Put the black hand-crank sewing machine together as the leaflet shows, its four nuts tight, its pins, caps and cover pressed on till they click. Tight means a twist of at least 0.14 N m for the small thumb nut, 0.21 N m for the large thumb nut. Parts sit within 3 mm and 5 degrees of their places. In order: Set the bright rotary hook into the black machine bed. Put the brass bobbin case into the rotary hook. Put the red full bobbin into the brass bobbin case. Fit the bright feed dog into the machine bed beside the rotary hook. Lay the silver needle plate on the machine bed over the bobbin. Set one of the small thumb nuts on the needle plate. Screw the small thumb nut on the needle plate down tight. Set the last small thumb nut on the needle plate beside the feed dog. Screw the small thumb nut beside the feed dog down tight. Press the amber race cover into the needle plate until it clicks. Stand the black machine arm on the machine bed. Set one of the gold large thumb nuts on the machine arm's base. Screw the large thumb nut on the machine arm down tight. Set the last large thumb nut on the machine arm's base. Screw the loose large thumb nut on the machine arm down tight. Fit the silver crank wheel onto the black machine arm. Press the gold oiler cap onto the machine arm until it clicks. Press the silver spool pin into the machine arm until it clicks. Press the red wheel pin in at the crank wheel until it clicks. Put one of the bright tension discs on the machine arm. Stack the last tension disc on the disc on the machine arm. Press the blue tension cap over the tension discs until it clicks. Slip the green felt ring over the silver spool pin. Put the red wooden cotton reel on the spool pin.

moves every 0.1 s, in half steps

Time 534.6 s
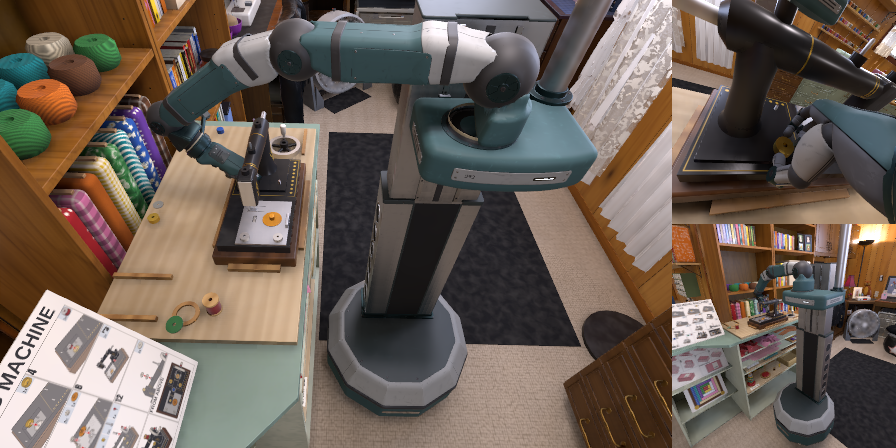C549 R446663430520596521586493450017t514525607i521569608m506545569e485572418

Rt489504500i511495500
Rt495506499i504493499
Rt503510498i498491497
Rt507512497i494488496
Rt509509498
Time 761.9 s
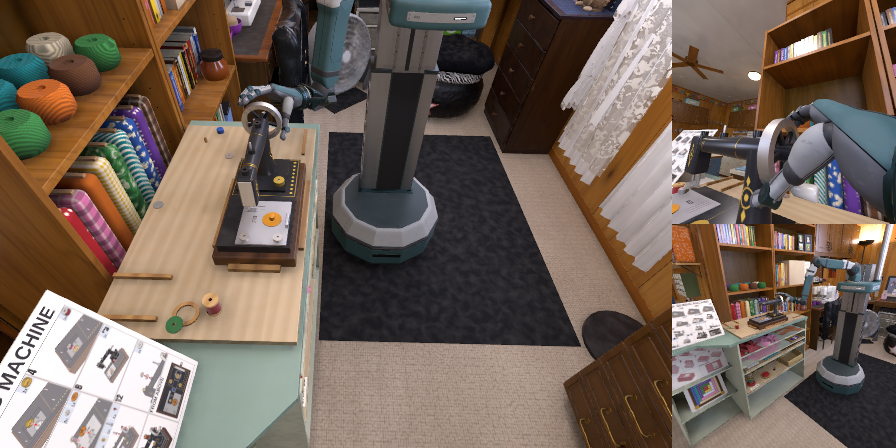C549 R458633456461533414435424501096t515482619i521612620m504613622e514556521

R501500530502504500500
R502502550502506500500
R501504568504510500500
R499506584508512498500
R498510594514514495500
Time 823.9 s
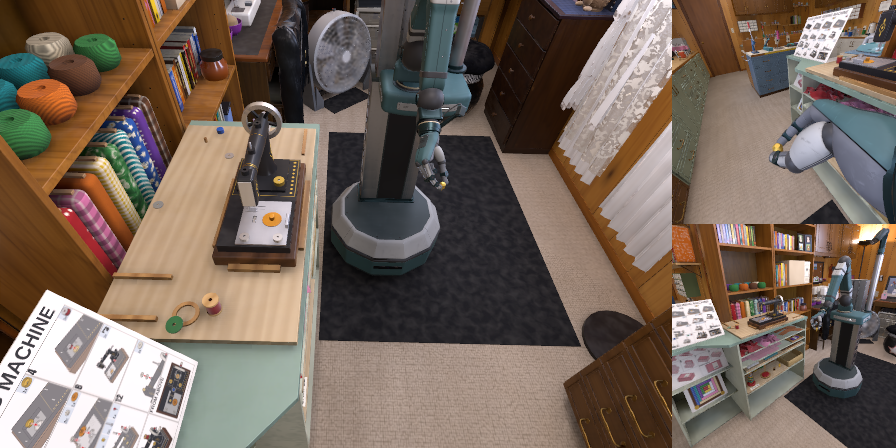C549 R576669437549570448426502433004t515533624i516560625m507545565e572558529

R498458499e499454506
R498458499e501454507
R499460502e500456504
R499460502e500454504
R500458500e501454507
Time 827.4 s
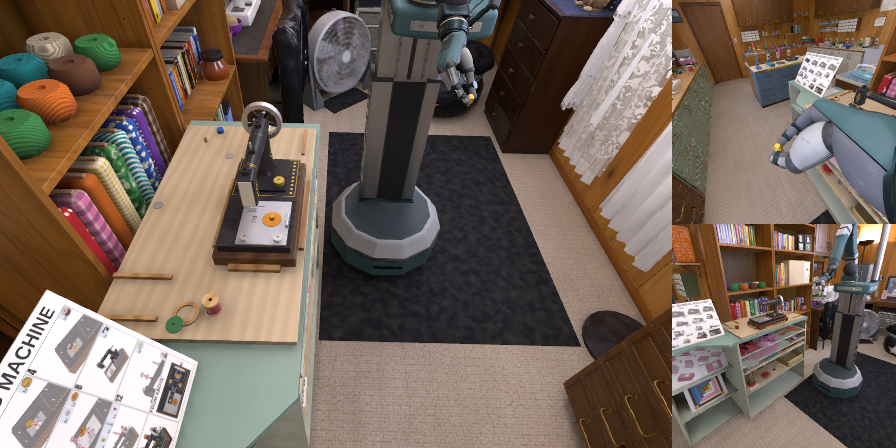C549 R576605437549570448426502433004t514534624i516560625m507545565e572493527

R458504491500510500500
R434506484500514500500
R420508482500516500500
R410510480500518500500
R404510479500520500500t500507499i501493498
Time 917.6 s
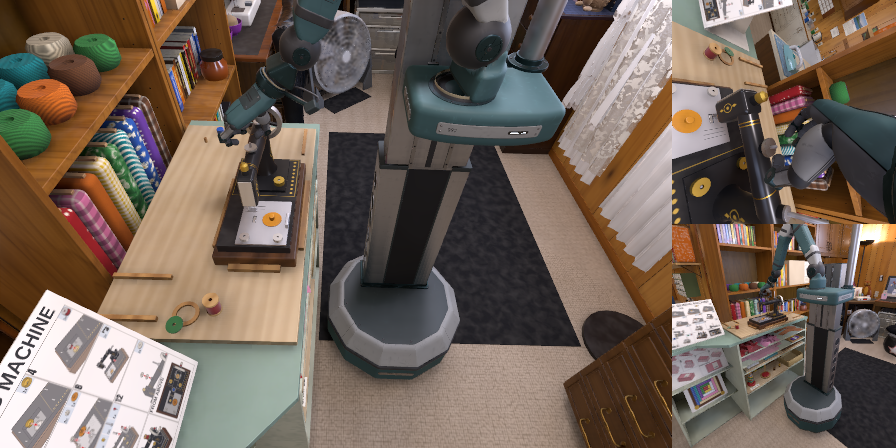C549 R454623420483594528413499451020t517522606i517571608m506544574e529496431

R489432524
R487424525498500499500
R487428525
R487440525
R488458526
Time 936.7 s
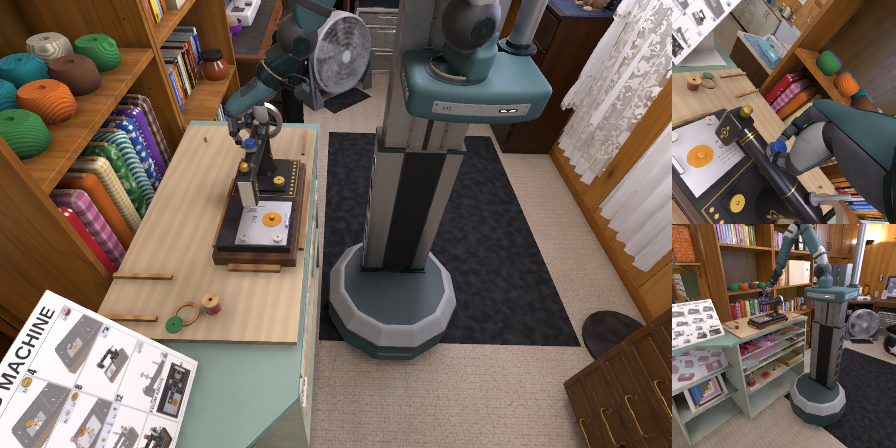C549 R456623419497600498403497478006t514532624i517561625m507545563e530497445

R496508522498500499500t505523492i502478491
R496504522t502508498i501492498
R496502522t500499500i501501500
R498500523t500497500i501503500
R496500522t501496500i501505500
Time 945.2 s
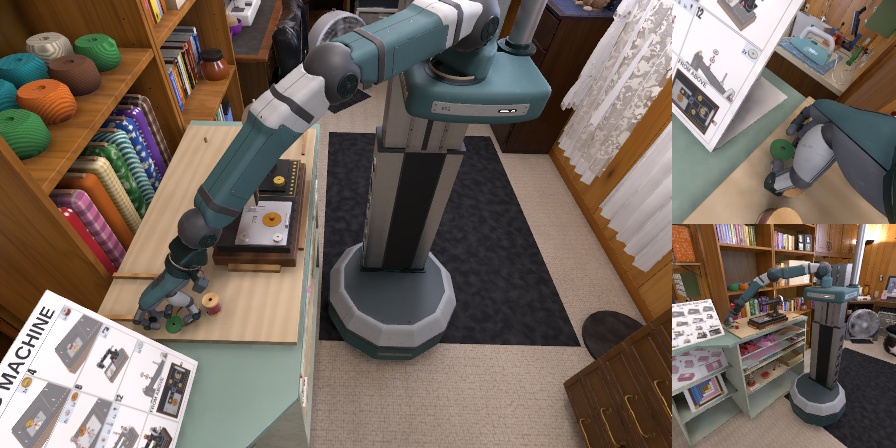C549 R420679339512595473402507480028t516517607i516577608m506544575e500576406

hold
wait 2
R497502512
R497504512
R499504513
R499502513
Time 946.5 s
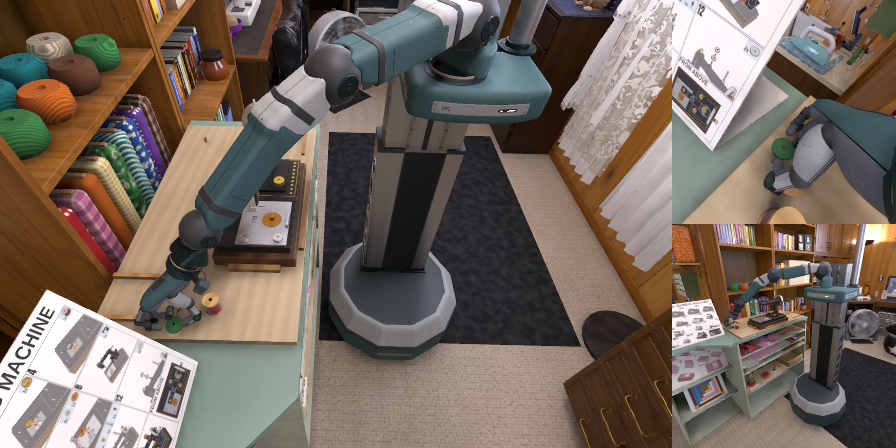C549 R420680339512595473402507480025t517519606i516574608m506544575e500577406

R497502512i501495500
Rt500503500i500495500
Ri500495500
Rt499500500i501495500
Rt499496500i501495500
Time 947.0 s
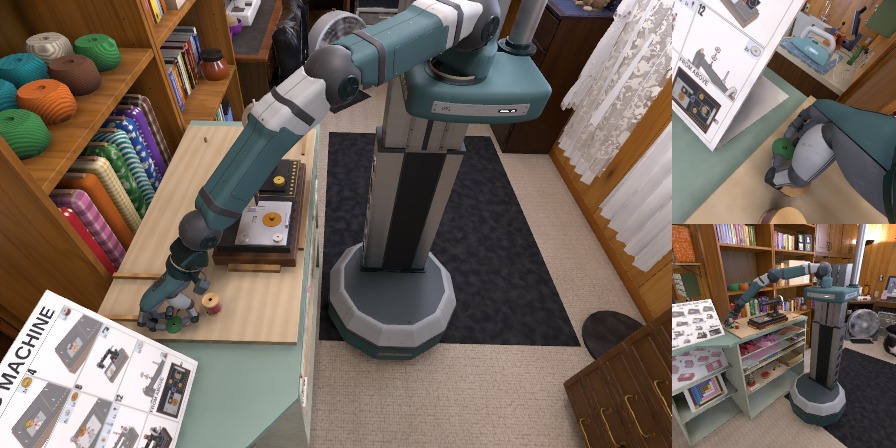C549 R420680338512595473402507480018t517523606i517567608m506543575e500577406

Ri500495500
Rt500499500i500499499
Rt500504500i500498499m500500499
R499502513t500506499i500498498m500500497
hold
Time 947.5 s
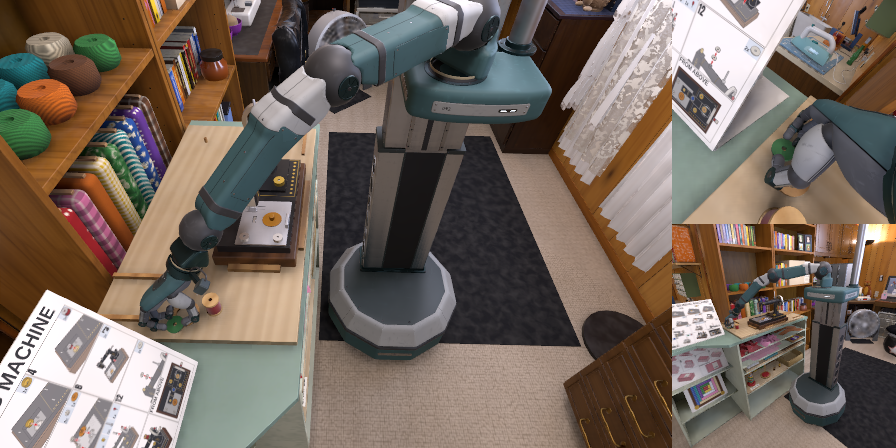C549 R420680339512595473402507480017t517523606i517566608m506543573e500577406

Rt500503499i501496498m500500497
Rm500500497
Rm500500497
hold
Rm500500497
R497498512
R497494512
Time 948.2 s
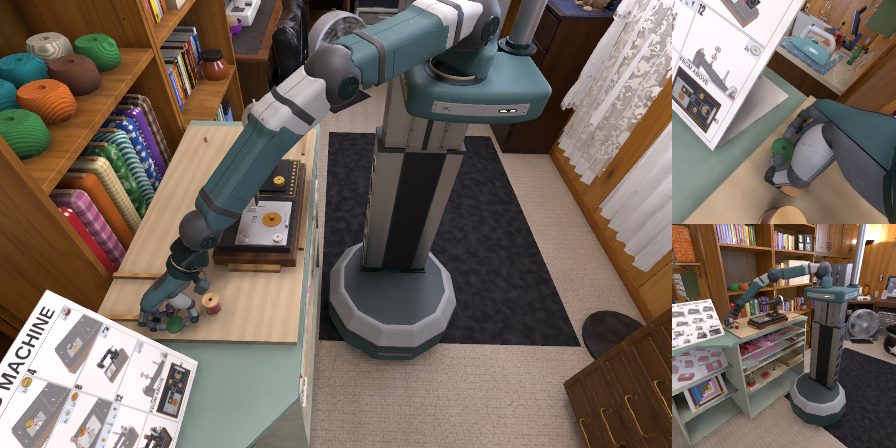C549 R420680339512595473402507480017t518523606i517567608m506543567e500577406

R497490512t499501499m500501498
R497486512t498500500i500496499m500501499
R497482512m500501500
R497482512m500500502
R496484514
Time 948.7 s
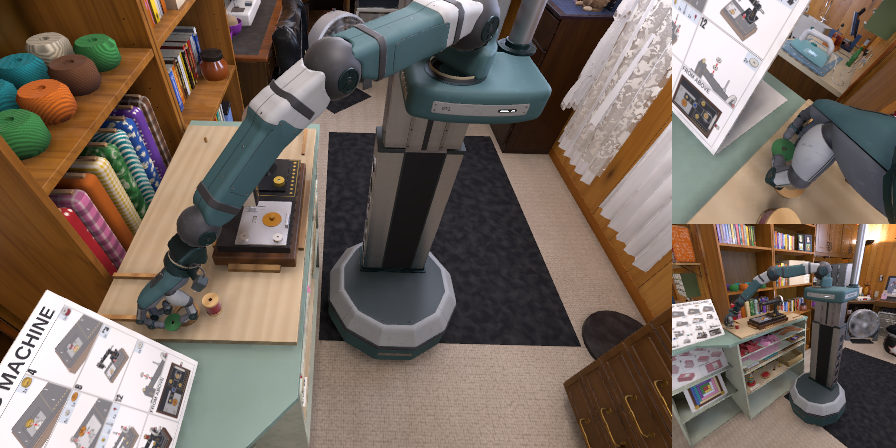C549 R420676338512595472402507480018t516523607i517566608m506544566e500573406

R498486514
R496486514
hold
hold
R499500513
hold
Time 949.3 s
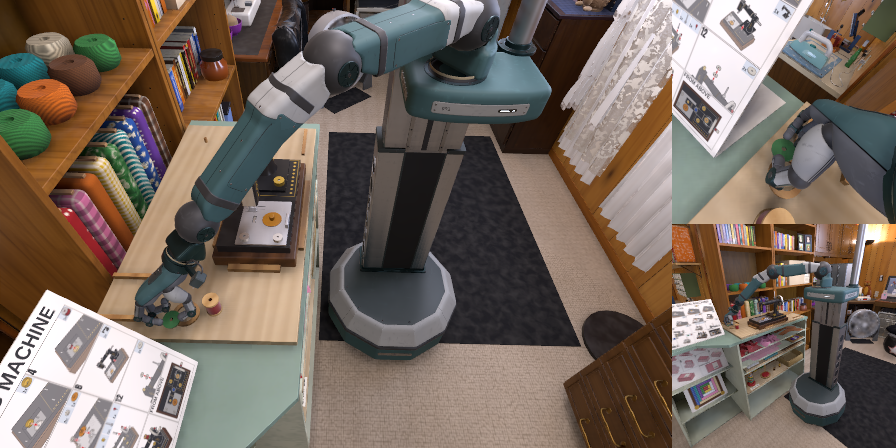C549 R420674338512595473402507480018t516523607i517566608m506544568e500571406

hold
hold
R497490512
R497480512
R496470514
R496464514
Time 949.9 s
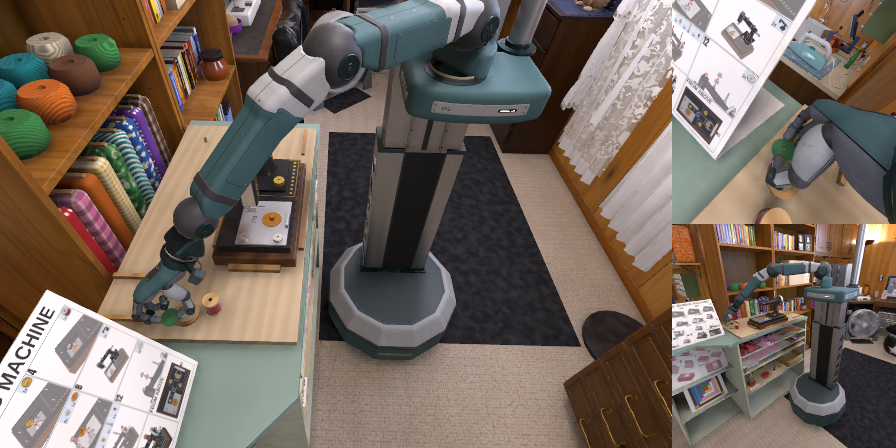C549 R420671338512595472402507480018t516523607i517566608m506544568e500568406

R497450512
R497436512
R497418512
R496404514
R498394514
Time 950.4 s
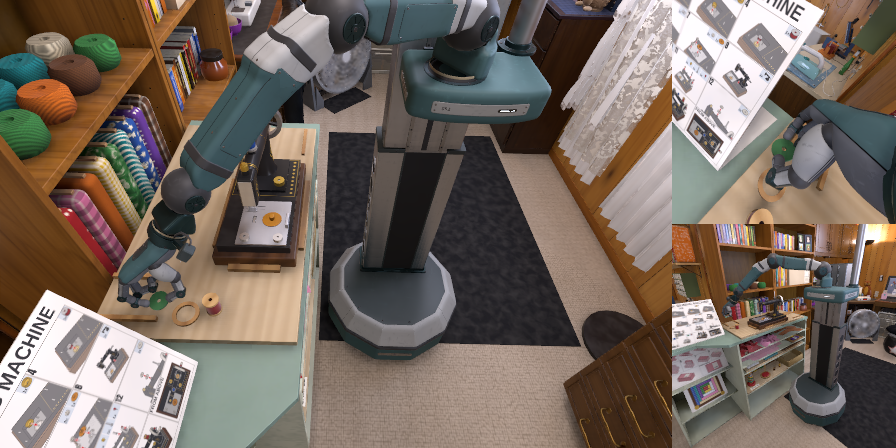C549 R420653338512595472402506480018t516523607i517566608m506544568e502552407

R498394519498500499500
R503398532498502499500t500502499i501496498
R509404553497504501500
R517422576496508500500m500500499
R526444596495510502500t500503498m500500498
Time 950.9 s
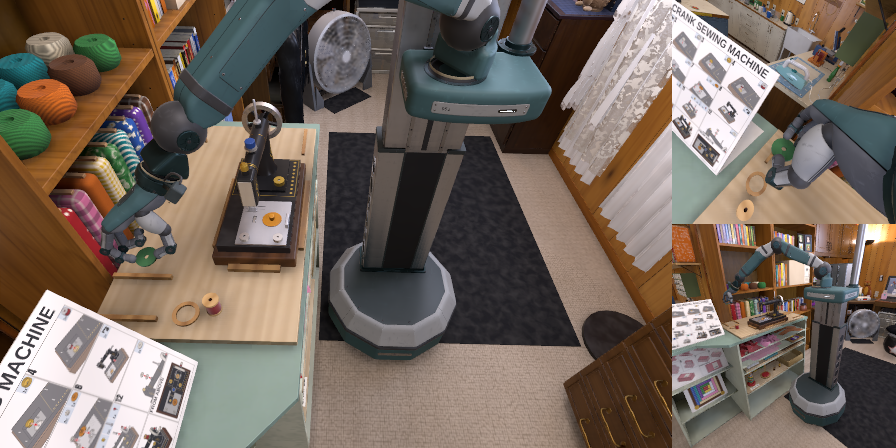C549 R423627346509595470401505484017t516523607i518566608m506544567e508529414

R529464608495512502500
R530478615495514502500m500500498
R531484618493514501500
R530484620495516502500
R530484620495516502500
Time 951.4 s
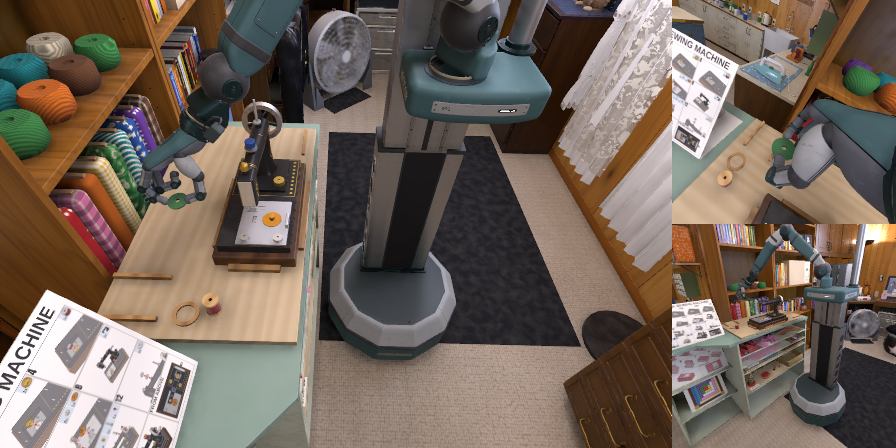C549 R432620371502593464400501497017t517524607i517567608m506544565e517511427

R532486621495516502500
R531486623495518502500
R530484624495518502500
R530484624495520502500
R530486624495520502500
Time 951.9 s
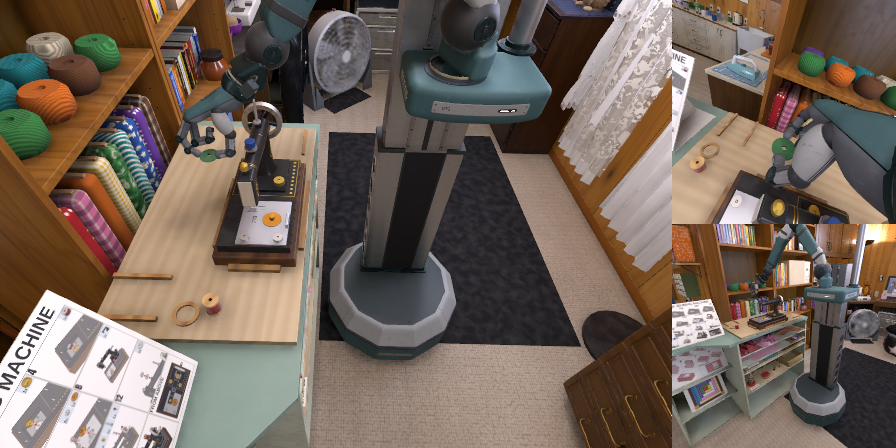C549 R441615397493592460401498514017t517524607i517567608m506544565e526500439

R530486624494520504500
R531484627494522504500
R533484628494522504500
R533486628496524505500
R530488624496524505500
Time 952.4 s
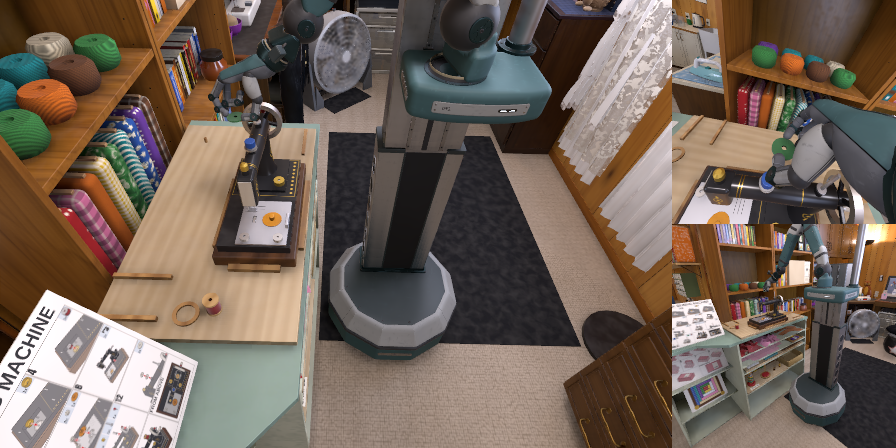C549 R450611421482589459406496533017t517524607i517567608m506544565e537493449

R528490619497522503500
R525494607497520503500
R521498593497516503500
R514508575499512502500
R507514556499506502500
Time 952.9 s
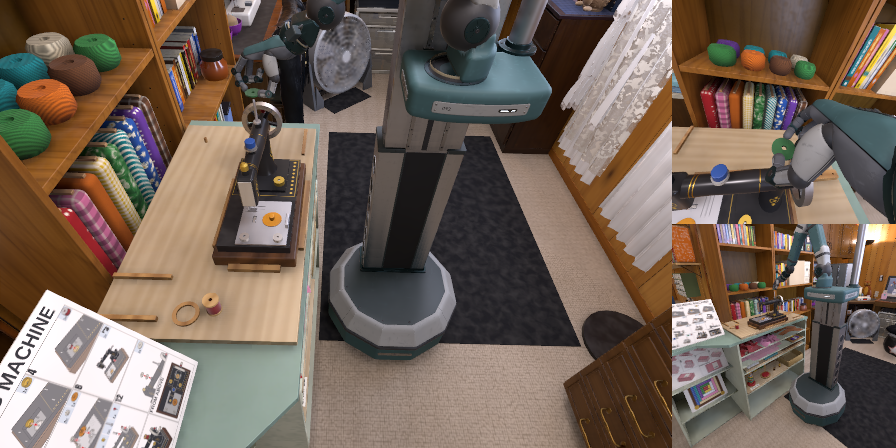C549 R457609442471587461414493550017t517524607i517567608m506544565e543491455

R504512539t499500499i500496498
Rm500500501
R501502527498500499500m500500502
hold
Ri501496499m500500502
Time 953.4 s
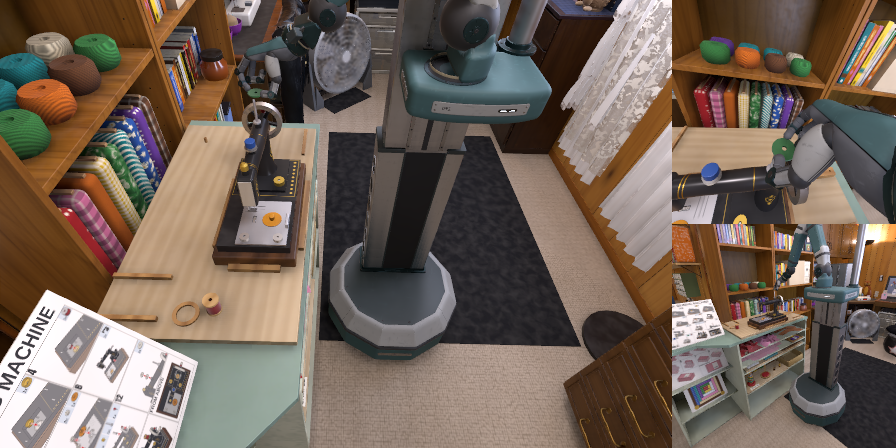C549 R457610444470587462415493552018t516523606i517567608m506544566e542491455

hold
hold
hold
hold
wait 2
R499502522500496500500
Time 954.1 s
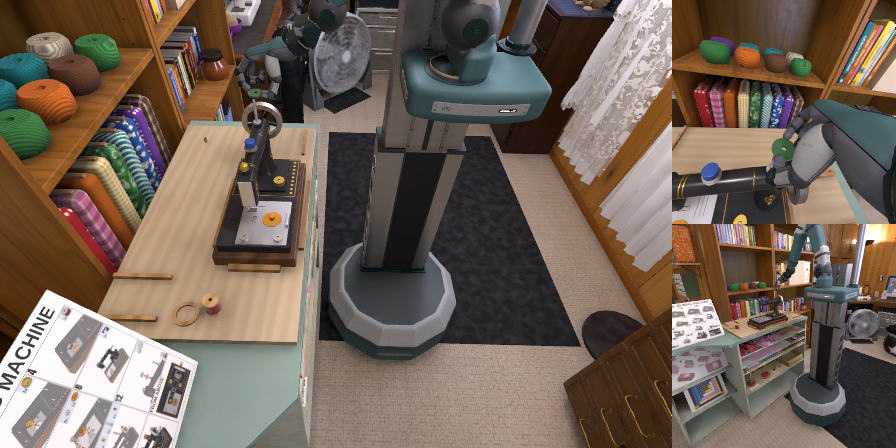C549 R457610444470587462415493552018t516523606i518566608m506544568e542491455

R497504516
R495506515500494500500
R497506516503494499500
R497506516
R498508519501496498500
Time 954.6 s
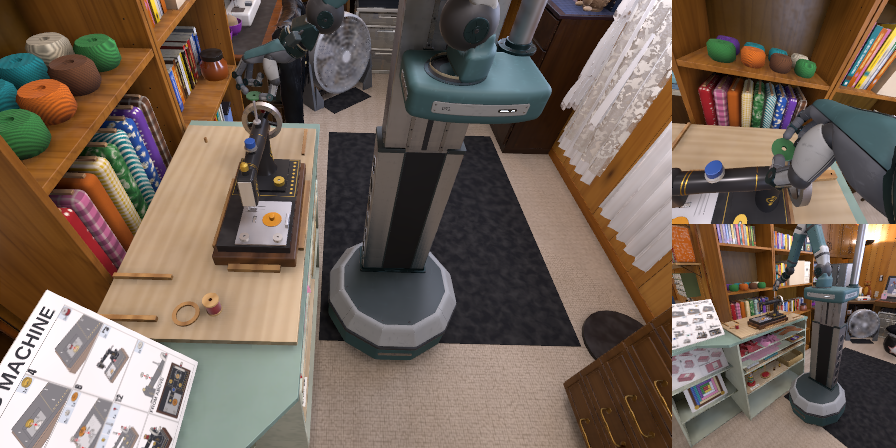C549 R456611442472588463413493549018t516523606i518566608m506544568e541492455

R497508521
R499504522
hold
hold
hold
hold
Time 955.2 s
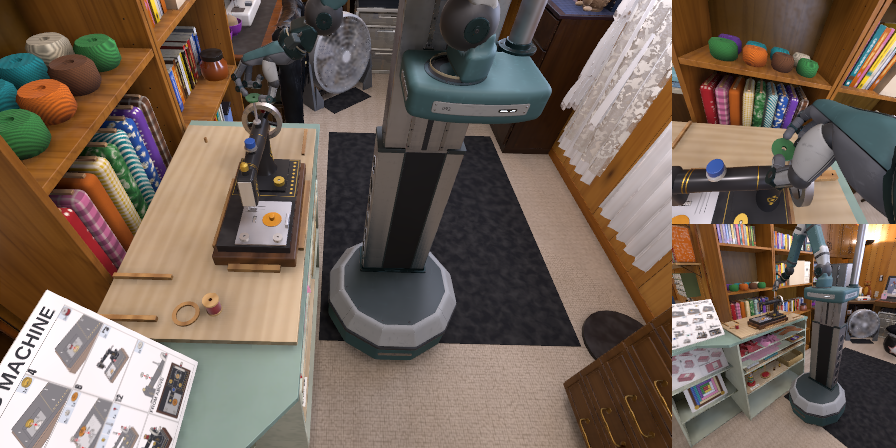C549 R456612441473589463412493548018t516523606i518566608m506544568e540492455

R500506524
R500508524499498502500
R500508524
R501510522
R501512522
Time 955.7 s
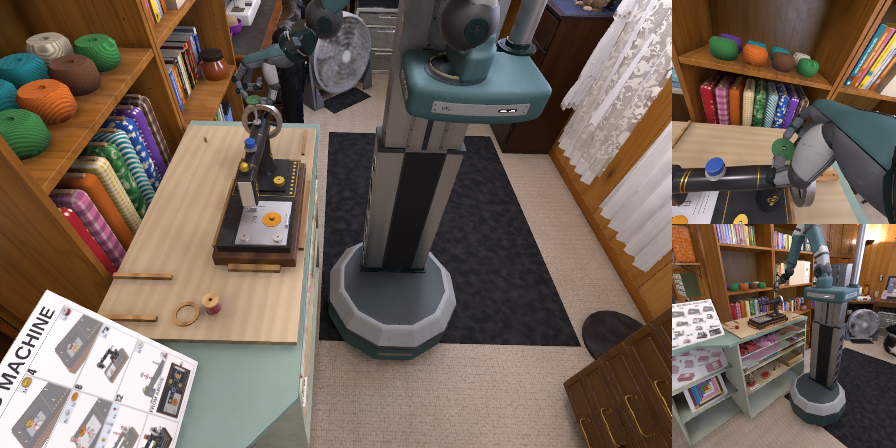C549 R456613441472589463412492548018t516523606i518566608m506544568e538492454

R502512525
R500512524
R500514524
R500514524
R500512524
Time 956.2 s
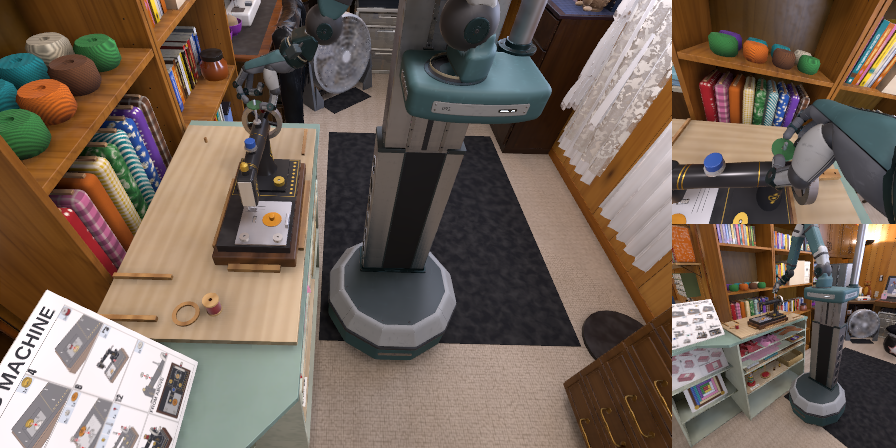C549 R456616442472589463412492548018t516523606i518566608m506544568e535494454

R500512524
R501512522
R502514523
R502514525
R500514524
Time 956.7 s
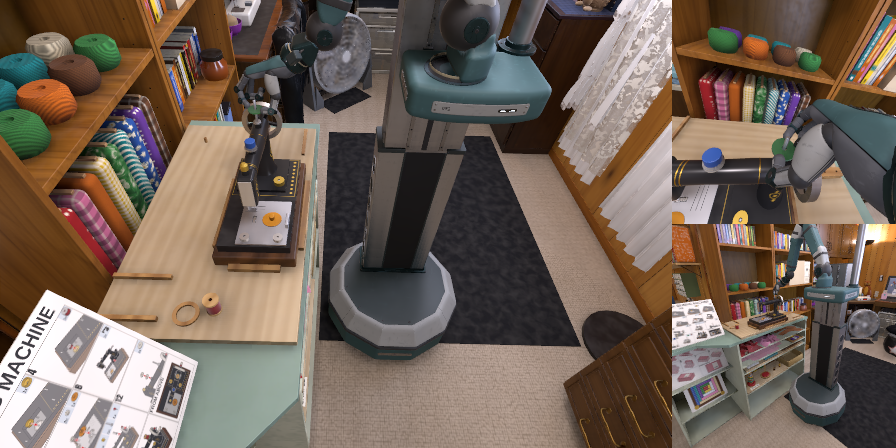C549 R456619442472589463412492548018t516523606i518566608m506544568e532495454

R501512522
R501512522
R500512524
R500514524
R501514522
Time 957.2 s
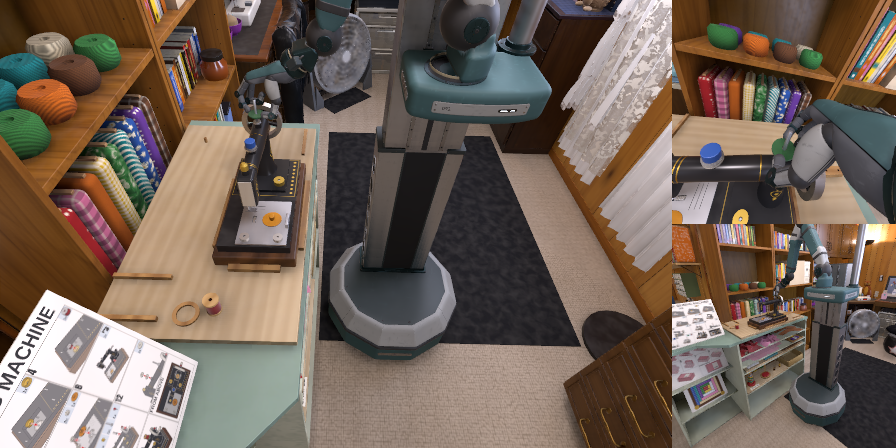C549 R456622442472589463412492548018t516523606i518566608m506544568e529497454

R501512522
R500512524
R502514525
R502514523
R501512522
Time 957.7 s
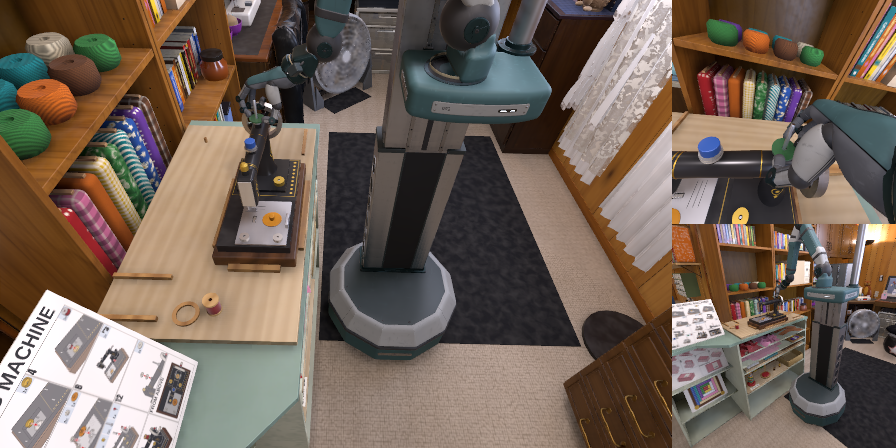C549 R456625442472589463412492548018t516523606i518566608m506544568e525499454

R501510522
hold
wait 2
Ri500498499
Rt500499500i500499500
Rt500498500i500502500
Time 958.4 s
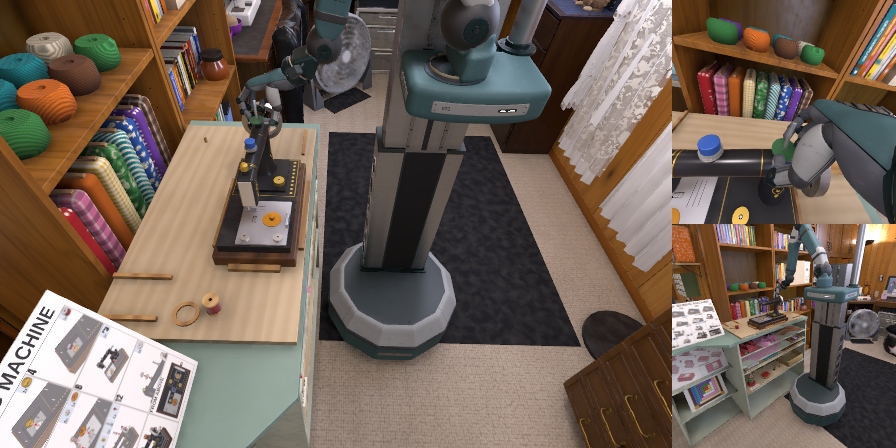C549 R456626442472589463412492548018t516523606i518567608m506544568e524500454

Rt499495500i499505500
Rt499494501i499511500m500500502
Rt500497500i499508499m500499504
Rm500499505
Rm500500504
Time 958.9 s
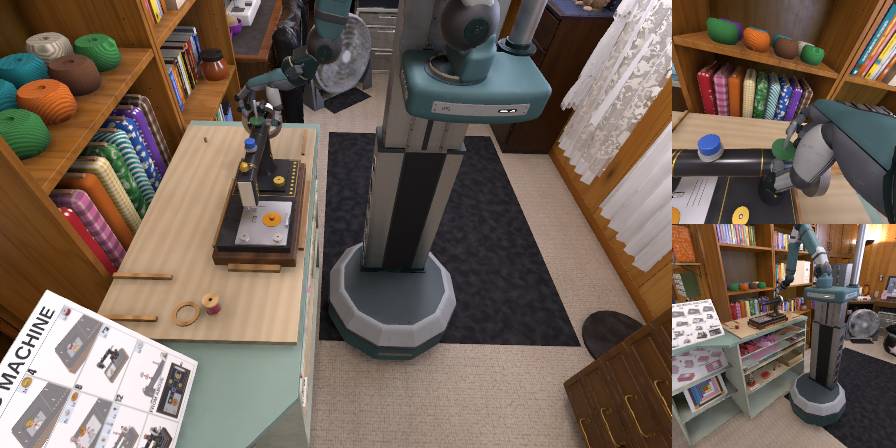C549 R456626442472589463412492548027t516517606i517576608m506543571e524500454

Rm500500503
hold
R501494522
R501480522
R501464522
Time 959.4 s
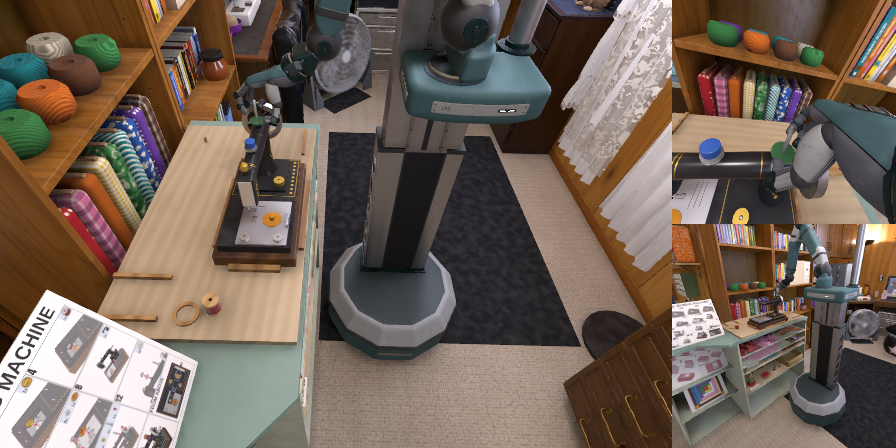C549 R456623441472589463412492548027t516518606i517576607m506543574e526498454

R502448525
R502442523
R501446522
R500462524
R498482523
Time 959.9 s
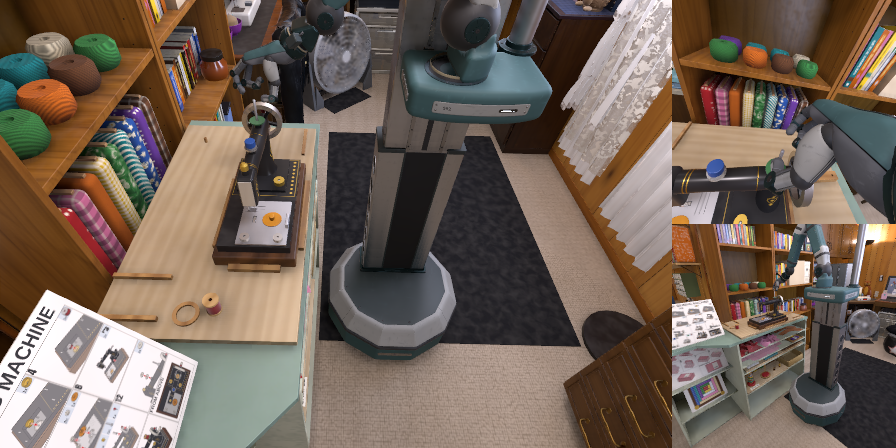C549 R456611442472589463412492548027t516518606i517576607m506543574e540492455

hold
hold
hold
Rt500500501i500501502m500500501
Rt502496508i499507510m499501511
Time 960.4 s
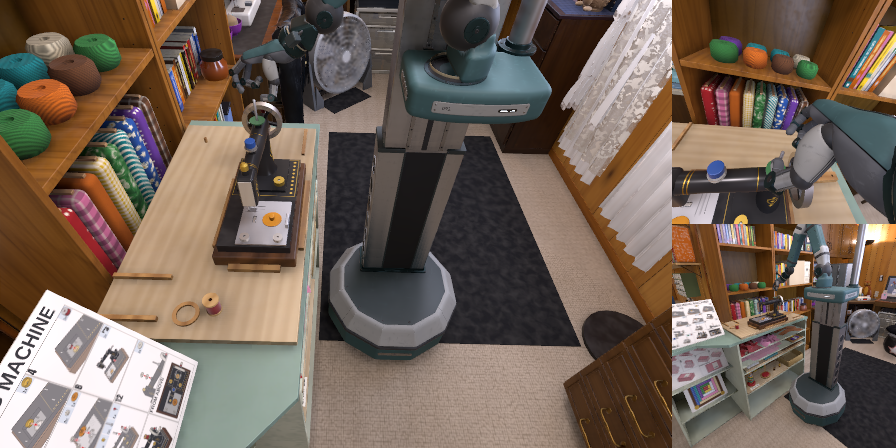C549 R456610441472589463412492548027t516518607i516577609m506543575e541491454

Rt502487516i501518517m499509532
Rt500477516i502524514m498537547
Rt497475509i504518507m499560539
Rt500482502m499555520
Rt499492499i503505499m500532504
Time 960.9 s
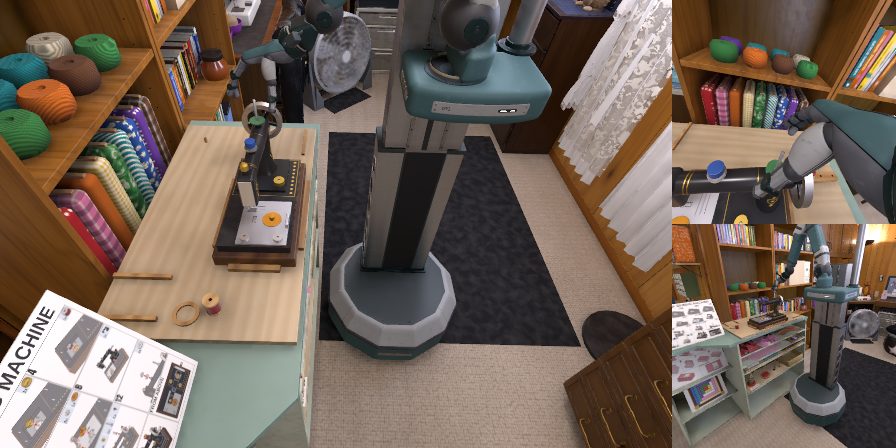C549 R456611441472589463412492548096t516490624i519603625m504600626e541491454

Rt499497499m500512499
Rm500503500
Rt499499500i501501500
R500502520499496502500t500514501i500485501m500490500
R496502505502492501500t500517502i500483502m500488500
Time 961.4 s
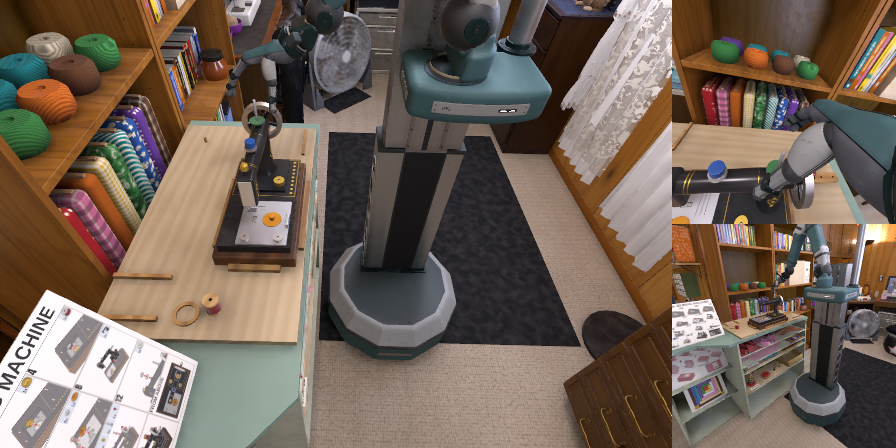C549 R456611441472589463412491546090t515494624i521598625m504601625e541492454

R492504488505484498500t500515501i500485501m500488500
R488504470506478496500t500511500i500488500m500488500
R484504457508474497500t500511500i500489500m500488500
R481504445511470496500t500511500i500490500m500488500
R479506437511468496500t500504500i500495500m500490500
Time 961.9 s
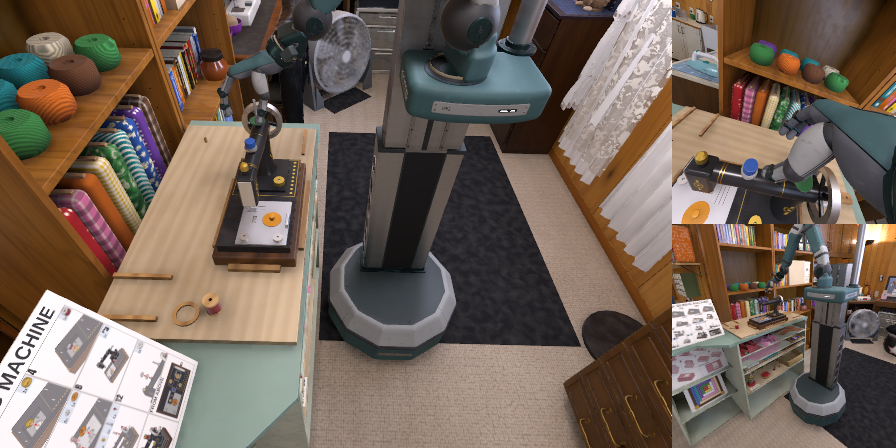C549 R453612425482593466404491526053t515513625i521579626m504583625e538493451

R479506431511466496500t500503500i500497500m500495500
R478506428512466499500t500499500i500499500m499500500
R479506426512466499500t500504500i500496500m500499500
R478506424512466497500t500500499i500499500
R477506421512466499500t500504499i500497499m500497499
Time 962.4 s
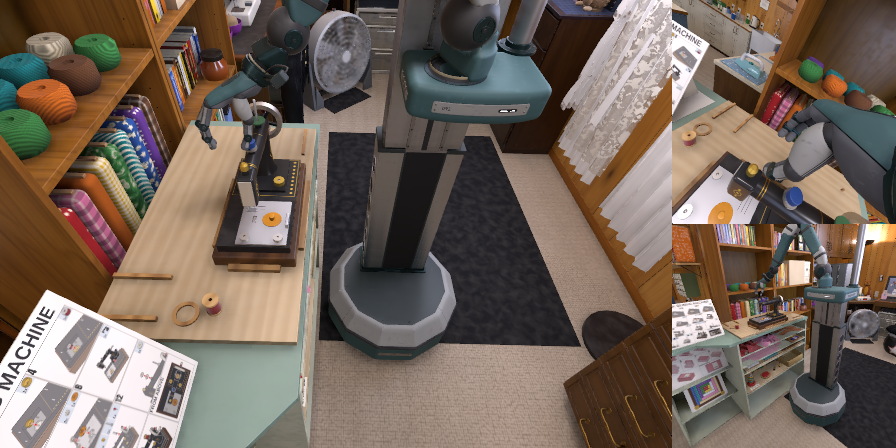C549 R448613402493597475400492496047t515515624i521576626m504579625e533496443

R476506418512466499500t500501500i500502500m500499500
R476506418512466499500
R477506417512466499500t500499500
R476506414511468501500
R475506411513466501500
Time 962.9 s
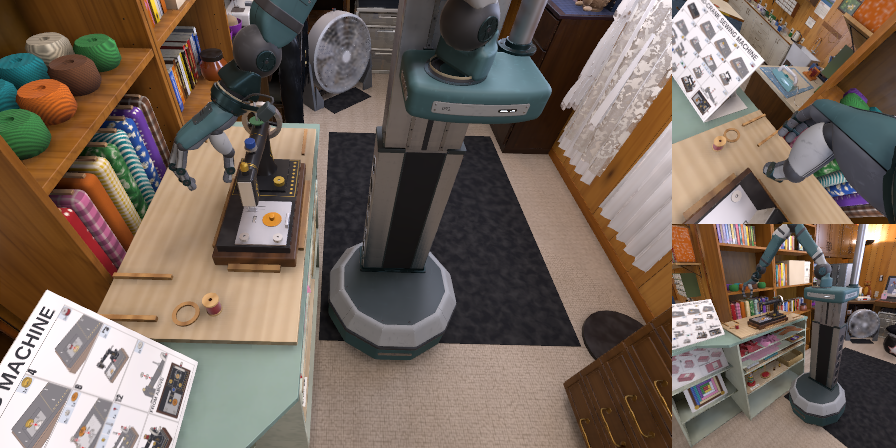C549 R444615377499599487406495467047t515516624i521578626m504578625e526502432

R474508409513466501500
R474516409513468501500
R476534414511470501500
R480558429509474500500
R484582453506482501500
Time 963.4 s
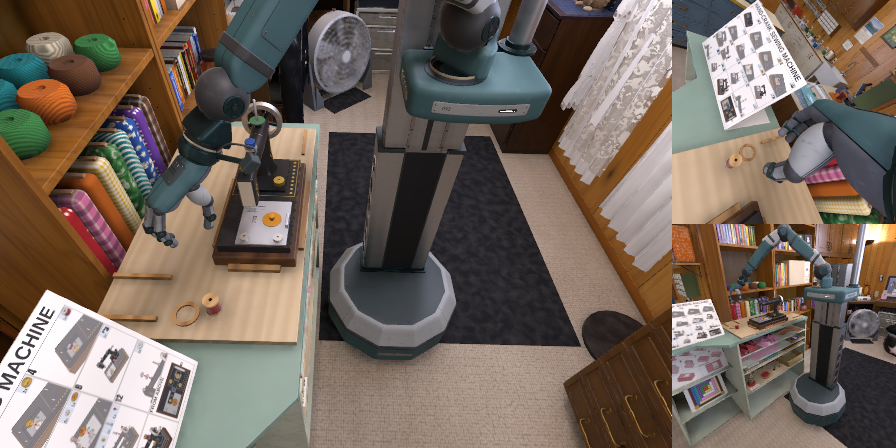C549 R439624353501600499418500443048t515516624i521578626m504578625e518515418

R489598477502490501500
R492608498
R493608510497498501500
R494604513
R496596514
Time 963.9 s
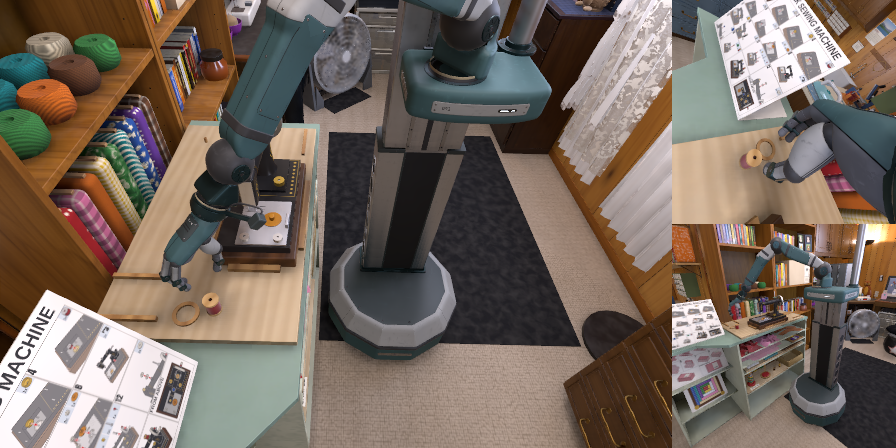C549 R439651350500600500419500441048t515516624i521578626m504578625e509532410

R495582515
R495564515
R494544513
R494528513
R494512513
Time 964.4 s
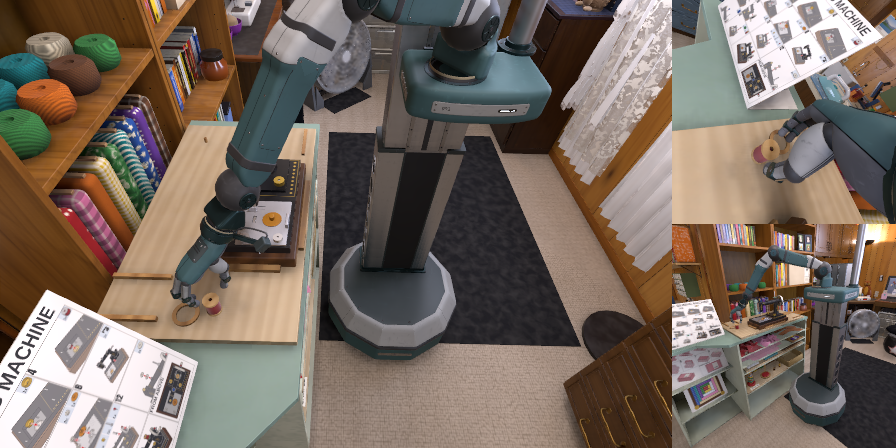C549 R439663350500600500419500441048t515516624i521578626m504578625e506543407

R494504513
hold
R494500513
hold
hold
hold
hold
R492502512
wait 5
R494500513
hold
hold
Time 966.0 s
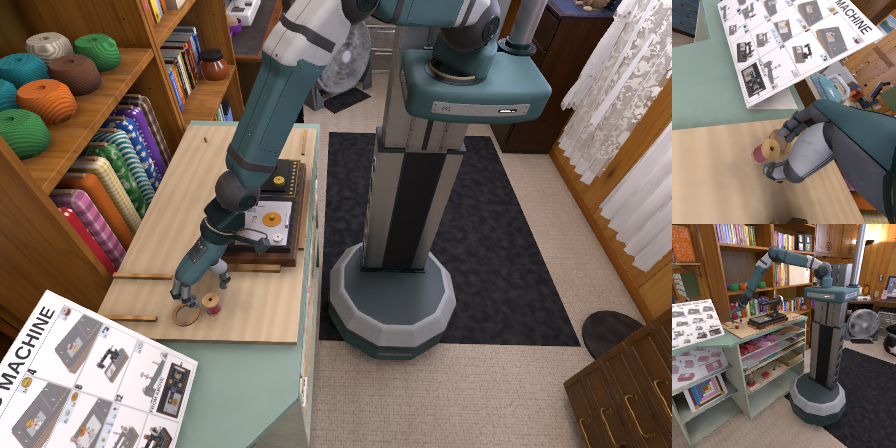C549 R438664350500600500419500441048t515516624i521578626m504578625e505544407

R494508508
R496516505
R497524505
R496526509
R495524511
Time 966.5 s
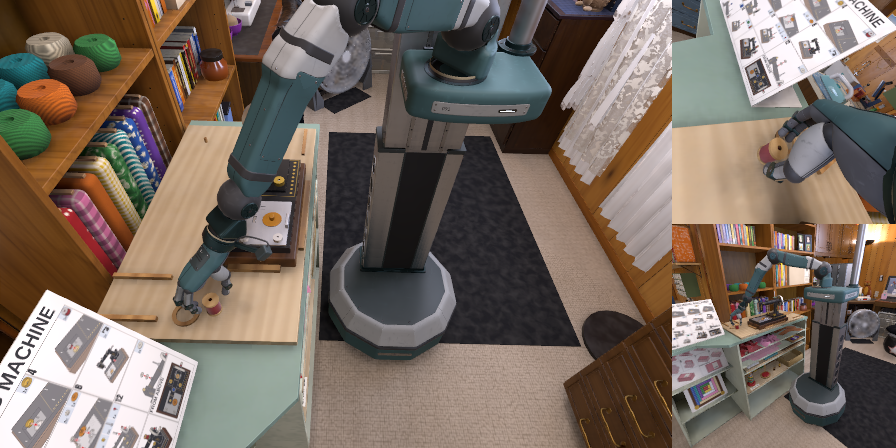C549 R439668349500600500419500441048t515516624i521578626m504578625e505547406

R495518511
hold
R494504513
R494500513
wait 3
Rt500505500i500495500m500495500
